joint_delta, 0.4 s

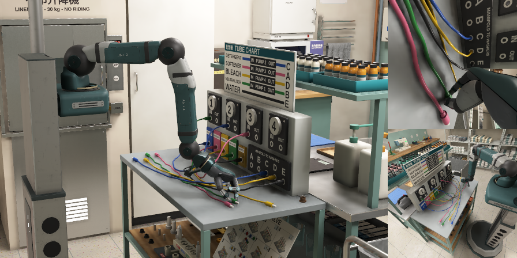R joints 35 78 98 -46 -52, 512 -338 14, 4 -61 -79, 100 7 0, 1, tips 15 36 124, 15 60 126, 6 44 67. Torso joints 879. Camera -391 -2022 707, 40 89 -22, 91 -41 0

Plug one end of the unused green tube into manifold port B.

R501491507502499499t501511497i503485495m500500497
